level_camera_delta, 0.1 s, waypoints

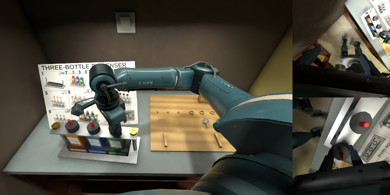R -111 400 291, 0 100 0, -62 -1 78, 41. L -381 6 17, 0 100 0, 82 0 58, 110. Base. Head -35 41. Camera 549, 0 66 75, 100 0 0

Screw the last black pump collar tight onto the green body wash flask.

R500500500500500501510 L500501500 B500500500 E501500
